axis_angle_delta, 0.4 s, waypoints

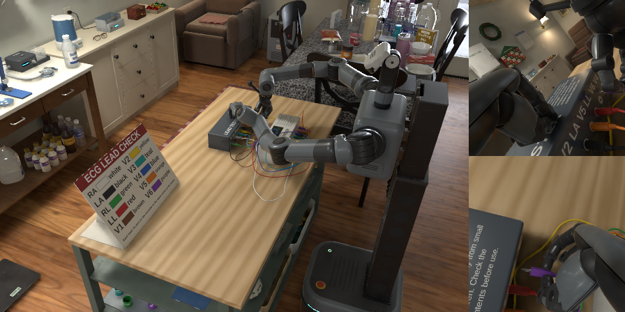R 635 -309 46, 31 43 -85, -26 -82 -51, 0, tips 17 33 108, 25 54 109, 6 45 63, -14 43 56. L 707 -213 98, 32 -41 -85, -54 67 -52, 0, tips 14 -45 119, 24 -49 124, 6 -52 125, -13 -51 121. Base. Camera 50 1495 1129, 30 -76 -57, -93 -36 0

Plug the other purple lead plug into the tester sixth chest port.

right position: 0.5 -0.1 -1.8; rotation: 0.50 0.01 0.87 0.4; thumb: 0.2 0.7 -0.2; index: -0.1 -0.7 -0.4; middle: 0.0 0.0 0.1; ring: 0.0 0.0 0.0
left position: 0.1 0.0 -1.0; rotation: 0.72 0.68 0.16 0.5; thumb: 0.3 -1.0 -0.4; index: -0.1 0.8 -0.4; middle: 0.0 0.8 -0.4; ring: 0.0 0.4 0.0
base: 0.0 0.0 0.0
